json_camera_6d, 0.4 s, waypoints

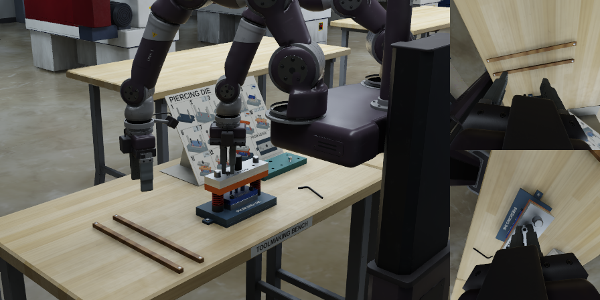R 9 50 1655, 0 94 33, -100 -1 6, 11. L -201 73 1467, 0 94 33, -41 -31 86, 70. Base. Camera 736, 0 -94 -33
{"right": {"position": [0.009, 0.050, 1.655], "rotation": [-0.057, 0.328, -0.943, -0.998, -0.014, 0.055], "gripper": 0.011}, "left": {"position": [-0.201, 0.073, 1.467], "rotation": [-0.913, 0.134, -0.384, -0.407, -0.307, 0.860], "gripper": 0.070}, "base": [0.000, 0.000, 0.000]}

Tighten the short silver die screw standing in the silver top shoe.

{"right": {"position": [0.013, 0.051, 1.652], "rotation": [-0.857, 0.177, -0.485, -0.516, -0.279, 0.810], "gripper": 0.000}, "left": {"position": [-0.200, 0.072, 1.467], "rotation": [-0.913, 0.133, -0.385, -0.407, -0.306, 0.860], "gripper": 0.070}, "base": [0.000, 0.000, 0.000]}
